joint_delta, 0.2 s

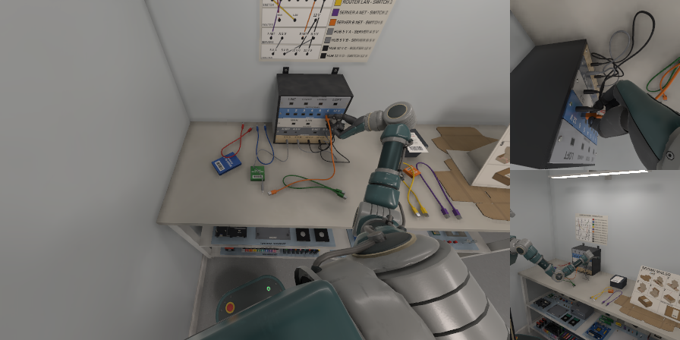R joints 15 36 41 80 66 -93 134, 535 -513 176, 93 36 -3, -10 18 -98, 0, tips 13 41 123, 16 59 126, 7 45 62, -11 43 56, -22 42 51. Torso joints 722. Base. Camera 119 -33 633, 53 -21 -82, -37 -93 0

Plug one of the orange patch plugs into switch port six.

R500499499506494501515500t506529485i506467483m500500500r500500500l501500500 B500500500
